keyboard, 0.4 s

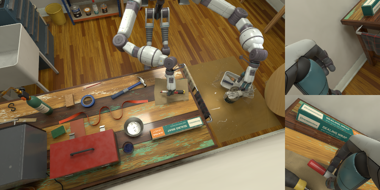R 225 1109 581, -1 100 -3, -1 -3 -100, 10, tips 21 41 153, 30 72 154, 6 71 154. L 791 1071 626, 0 100 -2, 14 2 99, 50, tips 21 -23 153, 30 -93 154, 6 -93 155. Base. Camera 1192, 0 90 44, 100 0 0

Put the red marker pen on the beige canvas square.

R> d2 f25 s1 x10
